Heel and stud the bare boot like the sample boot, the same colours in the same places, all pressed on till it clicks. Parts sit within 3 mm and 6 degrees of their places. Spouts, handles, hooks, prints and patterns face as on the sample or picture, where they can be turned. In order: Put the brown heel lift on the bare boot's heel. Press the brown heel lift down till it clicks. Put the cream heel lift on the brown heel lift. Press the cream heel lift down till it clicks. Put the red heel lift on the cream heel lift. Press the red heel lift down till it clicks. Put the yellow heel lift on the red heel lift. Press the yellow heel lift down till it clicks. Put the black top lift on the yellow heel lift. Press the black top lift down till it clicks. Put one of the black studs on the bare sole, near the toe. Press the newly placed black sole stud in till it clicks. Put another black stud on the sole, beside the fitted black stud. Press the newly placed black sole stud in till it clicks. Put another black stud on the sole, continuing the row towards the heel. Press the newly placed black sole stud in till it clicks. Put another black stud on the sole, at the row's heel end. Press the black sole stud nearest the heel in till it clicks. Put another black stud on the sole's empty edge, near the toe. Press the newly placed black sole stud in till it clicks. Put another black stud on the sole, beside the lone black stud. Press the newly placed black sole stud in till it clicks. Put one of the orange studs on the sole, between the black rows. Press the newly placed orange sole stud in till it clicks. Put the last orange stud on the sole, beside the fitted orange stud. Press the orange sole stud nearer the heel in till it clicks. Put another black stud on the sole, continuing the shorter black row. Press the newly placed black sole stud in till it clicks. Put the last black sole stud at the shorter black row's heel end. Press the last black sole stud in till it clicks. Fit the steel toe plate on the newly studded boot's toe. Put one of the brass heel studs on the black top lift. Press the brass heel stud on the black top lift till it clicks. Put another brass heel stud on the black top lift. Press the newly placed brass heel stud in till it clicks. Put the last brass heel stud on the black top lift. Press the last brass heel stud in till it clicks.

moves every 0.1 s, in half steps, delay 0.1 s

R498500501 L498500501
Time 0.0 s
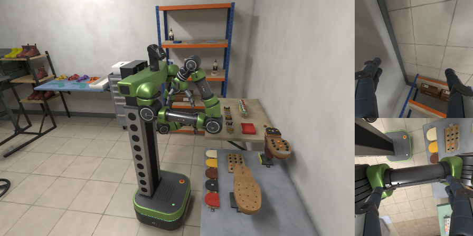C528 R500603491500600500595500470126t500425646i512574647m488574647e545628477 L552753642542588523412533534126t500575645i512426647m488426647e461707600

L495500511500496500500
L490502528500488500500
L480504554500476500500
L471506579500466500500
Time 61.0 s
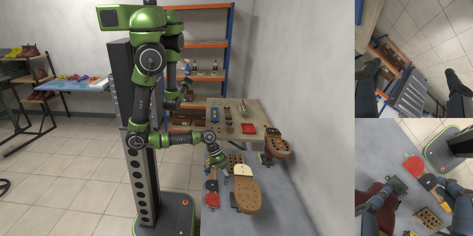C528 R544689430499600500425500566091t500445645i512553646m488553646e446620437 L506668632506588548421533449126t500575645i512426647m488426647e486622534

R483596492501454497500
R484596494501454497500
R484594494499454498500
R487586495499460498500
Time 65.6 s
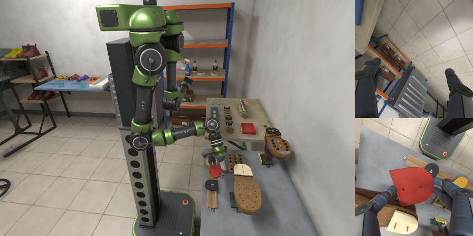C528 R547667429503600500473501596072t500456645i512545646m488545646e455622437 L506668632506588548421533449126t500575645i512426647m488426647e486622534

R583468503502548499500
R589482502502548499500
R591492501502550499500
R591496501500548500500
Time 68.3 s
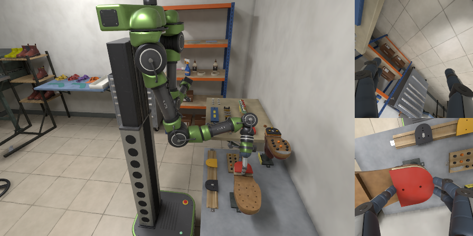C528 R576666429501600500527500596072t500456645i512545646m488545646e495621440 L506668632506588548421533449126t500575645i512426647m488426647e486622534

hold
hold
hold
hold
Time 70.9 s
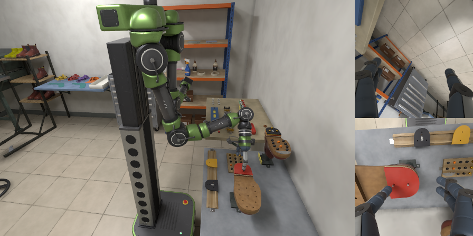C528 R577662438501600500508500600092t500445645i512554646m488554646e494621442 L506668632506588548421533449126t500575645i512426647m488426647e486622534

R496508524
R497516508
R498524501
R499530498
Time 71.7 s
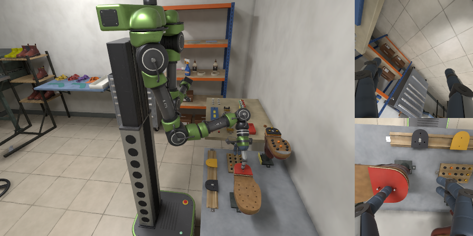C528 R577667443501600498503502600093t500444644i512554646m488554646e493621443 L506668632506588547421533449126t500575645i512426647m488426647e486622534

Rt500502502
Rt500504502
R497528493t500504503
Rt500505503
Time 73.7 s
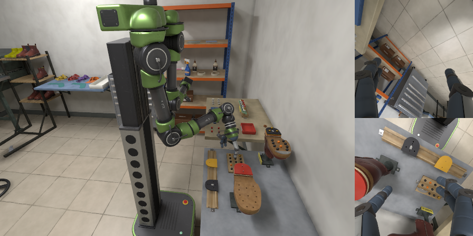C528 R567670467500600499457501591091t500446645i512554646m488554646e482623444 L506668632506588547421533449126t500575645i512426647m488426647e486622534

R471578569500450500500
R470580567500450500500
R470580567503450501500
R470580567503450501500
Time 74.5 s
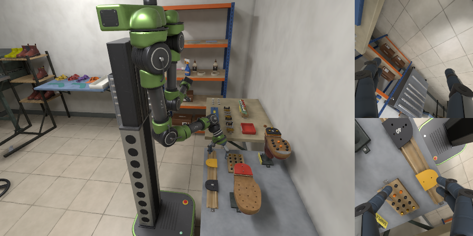C528 R557697490500600499415500553091t500446645i512554646m488554646e479623445 L506668632506588547421533449126t500575645i512426647m488426647e486622534

R472580562502452499500
R474576552502456499500
R480568543502460499500
R487558528503470501500
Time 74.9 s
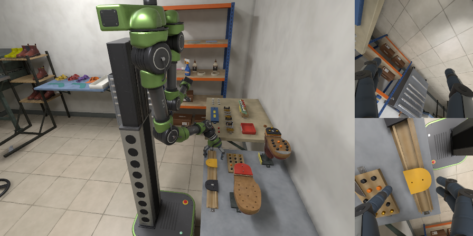C528 R553710501500600499404500528091t500446645i512554646m488554646e481623448 L506668632506588547421533449126t500575645i512426647m488426647e486622534

R491546513503480501500
R495530504
hold
hold
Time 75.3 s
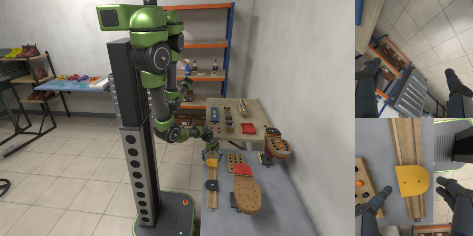C528 R552717503500600500401500517091t500446645i512554646m488554646e483622450 L506668632506588547421533449126t500575645i512426647m488426647e486622534

hold
hold
R497512499500498500500
R497526499
R497532499
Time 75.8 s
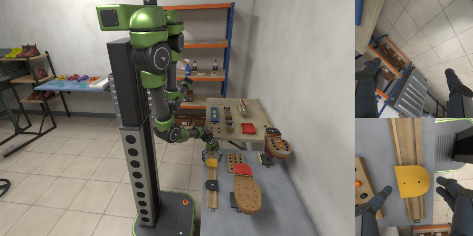C528 R552719503500600500401500516091t500446645i512554646m488554646e483622450 L506668632506588547421533449126t500575645i512426647m488426647e486622534

R497530499t500504500i500495500m500495500
R500520500t500512500i500487500m500487500
R499514498t500512500i500487500m500487500
Rt500512500i500488500m500488500
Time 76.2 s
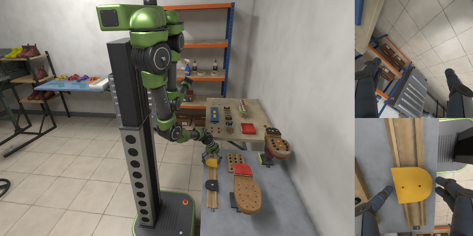C528 R552723503500600500401500516078t500452646i512547646m488547646e485622452 L506668632506588547421533449126t500575645i512426647m488426647e486622534

Ri500494500m500495500
Rt500521497i500484499m500485499
Rt500533493i500475497m500476497
Rt500534493i500474497m500475497
Rt500535491i500470495m500471495
hold
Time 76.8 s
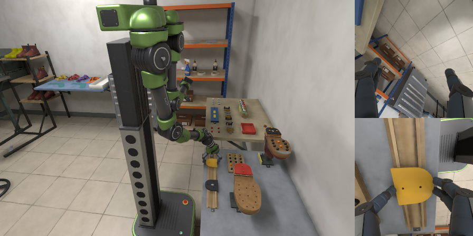C528 R552724503500600500401500516071t500456645i512545646m488544646e485622453 L506668632506588547421533449126t500575645i512426647m488426647e486622534

Rt500534492
R497500499
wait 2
R496482497
R499462494
R504432480499500498500
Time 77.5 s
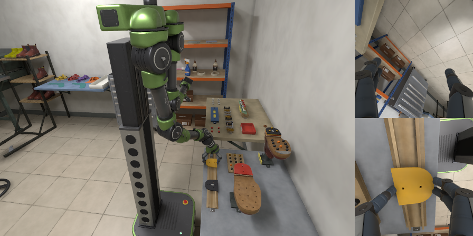C528 R552722503500600500401500516071t500456645i512545646m488544646e484622451 L506668632506588547421533449126t500575645i512426647m488426647e486622534

R511408462
R515390444
R519380433
R521378428
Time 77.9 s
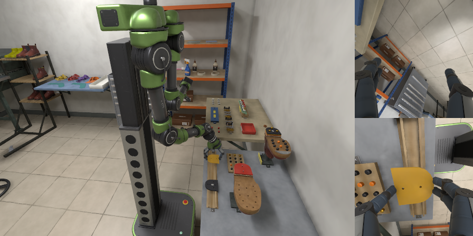C528 R554705496500600500401500516071t500456645i512545646m488544646e477623443 L506668632506588547421533449126t500575645i512426647m488426647e486622534

R521378428500502500500
R519392433500514500500
R515408444500528500500
R513424452498540501500
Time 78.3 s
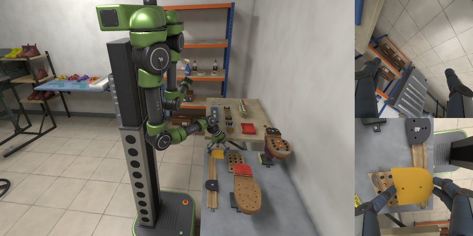C528 R558687485500600501402500522071t500456645i512545646m488544646e471623438 L506668632506588548421533449126t500575645i512426647m488426647e486622534

R513432456498546501500
R513438456498550501500
R514440456500550500500
R514444451500550500500
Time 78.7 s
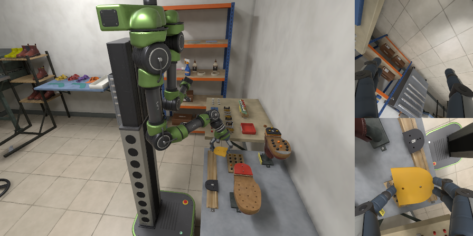C528 R560676478500600500412500548071t500456645i512545646m488544646e472623439 L506668632506588547421533449126t500575645i512426647m488426647e486622534

R516446446500550500500
R516452441498550501500
R518456440498550501500
R519462438498550501500
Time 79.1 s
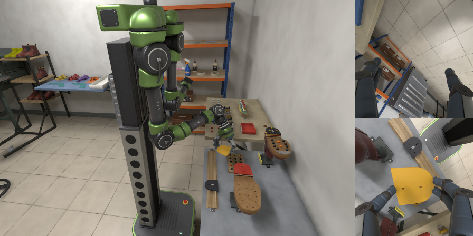C528 R563668469500600500429500571071t500456645i512545646m488544646e475623440 L506668632506588547421533449126t500575645i512426647m488426647e486622534

R519468433500550500500
R520474431499550498500
R521480428499550498500
R521486428498550501500
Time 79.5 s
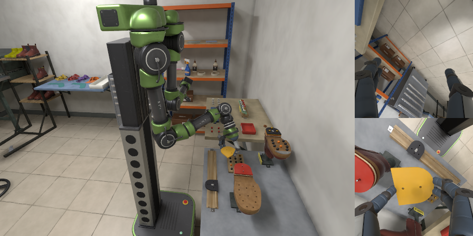C528 R567664458500600501452500588071t500456645i512545646m488544646e479623441 L506668632506588547421533449126t500575645i512426647m488426647e486622534

R521492428498550501500
R523494427498550501500
R522498425500550500500
R522498425500550500500
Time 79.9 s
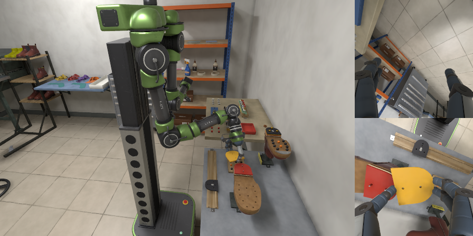C528 R571663446500600500479500598071t500456645i512545646m488544646e485623442 L506668632506588547421533449126t500575645i512426647m488426647e486622534

R520500426500550500500
R520500431497548499500
R518502436497544499500
R514504449500534500500
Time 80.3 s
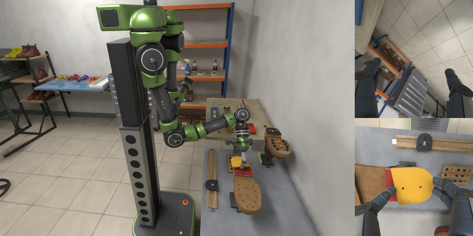C528 R575663434500600500507500600071t500456645i512545646m488544646e491622441 L506668632506588548421533449126t500575645i512426647m488426647e486622534

R508508465500522500500
R504506480
hold
hold
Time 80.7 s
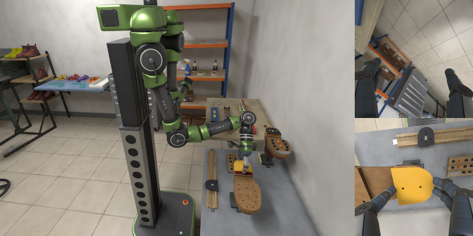C528 R576664429500600500517500599071t500456645i512545646m488544646e494621440 L506668632506588548421533449126t500575645i512426647m488426647e486622534

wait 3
R498498501
hold
hold
R498500501
R499504498
hold
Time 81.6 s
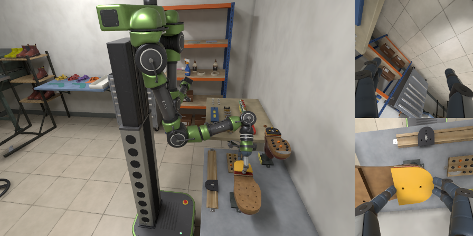C528 R576664430500600500516500599071t500456645i512545646m488544646e494621440 L506668632506588548421533449126t500575645i512426647m488426647e486622534

R499504498
R497504499
R498506501
R497508499
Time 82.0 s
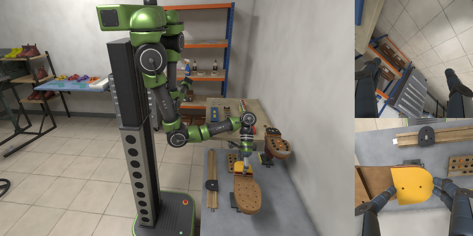C528 R576665429500600500516500599071t500456645i512545646m488544646e494621440 L506668632506588548421533449126t500575645i512426647m488426647e486622534

R497508499
R497510499
R497512499
R497514499
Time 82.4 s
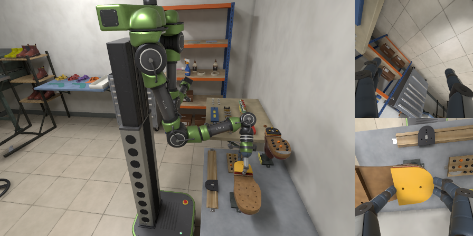C528 R576665429500600500516500599071t500456645i512545646m488544646e494621440 L506668632506588547421533449126t500575645i512426647m488426647e486622534

hold
R497512499
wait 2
R497506499
R497502499
R499502498
R502502499
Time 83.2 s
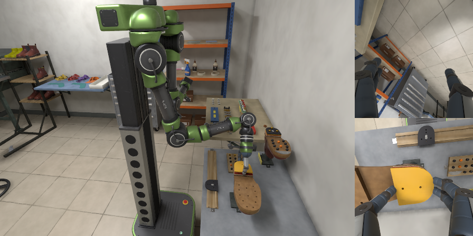C528 R576665429500600500516500599071t500456645i512545646m488544646e494621440 L506668632506588547421533449126t500575645i512426647m488426647e486622534

R500502500
R499502503
R495502503
R492502502
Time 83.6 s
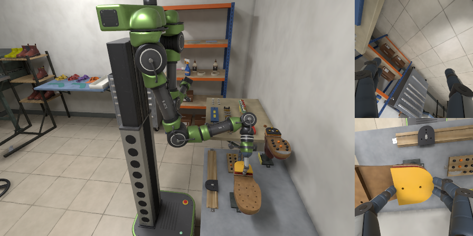C528 R577665430500600500516500599071t500456645i512545646m488544646e494621440 L506668632506588548421533449126t500575645i512426647m488426647e486622534

R491504500
R492504497
R495504494
R497504493
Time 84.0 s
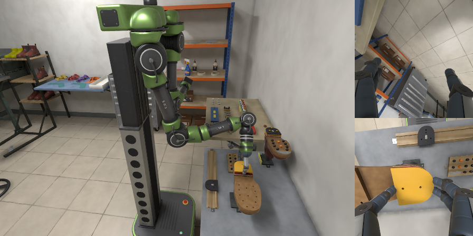C528 R576665430500600500516500599071t500456645i512545646m488544646e494621440 L506668632506588548421533449126t500575645i512426647m488426647e486622534

R498506496
R498508501
R498512501
R496514502
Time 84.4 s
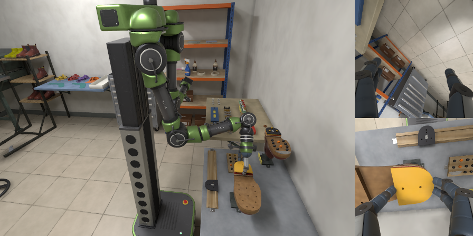C528 R576666429500600500516500599071t500456645i512545646m488544646e494621440 L506668632506588547421533449126t500575645i512426647m488426647e486622534

hold
hold
hold
R496516500
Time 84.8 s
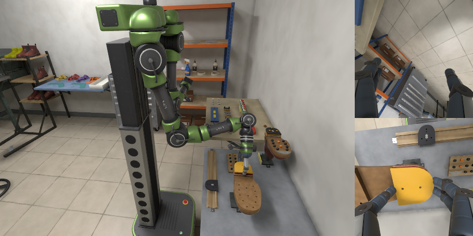C528 R577666429501600500517500599071t500456645i512544646m488544646e494621440 L506668632506588548421533449126t500575645i512426647m488426647e486622534

R496520500
hold
Rt500527496i500478498m500478498
R496504502t500509500i500492500m500493500
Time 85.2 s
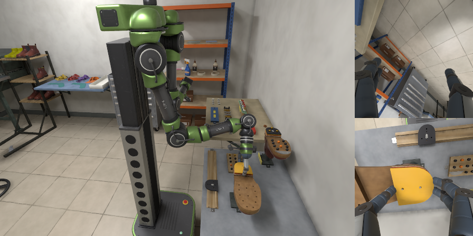C528 R577667429501600500517500599072t500455645i512544646m488544646e494621440 L506668632506588548421533449126t500575645i512426647m488426647e486622534

R496500502t500499500i500501500m500501500
R496496500t500498500i500502500m500502500
R496494500t500498500i500504500m500504500
R496490500t500497500i500504500m500504500
R496486500t500491500i500509500m500509500
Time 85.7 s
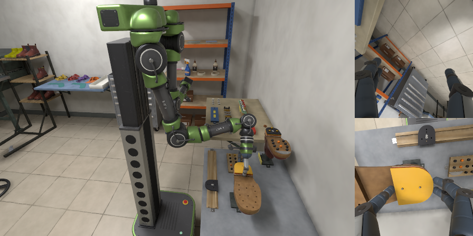C528 R576667429500600500516500599079t500452645i512548646m488547646e494621440 L506668632506588548421533449126t500575645i512426647m488426647e486622534

R496476500i500506500m500506500
R498470505t500495500
R499474531500492500500
R501484557500484500500t500501501
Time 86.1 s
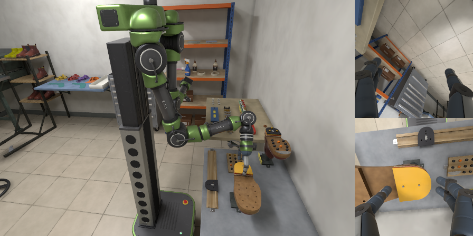C528 R576663431500600500516500599092t500445645i512553646m488553646e494621441 L506668632506588548421533449126t500575645i512426647m488426647e486622534

R499494573500478500500
R498500570500478500500
R496504548500484500500
R496508524i500500501
